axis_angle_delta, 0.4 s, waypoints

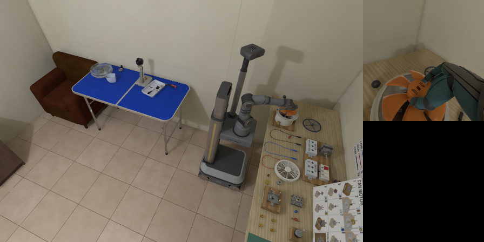R 381 190 160, -17 45 -87, 93 36 0, 23, tips 13 14 104, 13 62 105, 5 37 52. Base. Camera -9 -1300 1421, -24 61 -75, 93 37 0

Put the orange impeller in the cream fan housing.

position: 0.0 0.0 -0.8; gripper: 0.8; thumb: 0.1 2.1 -0.5; index: 0.3 -2.1 -0.6; middle: 0.0 0.0 0.0
base: 0.0 0.0 0.0
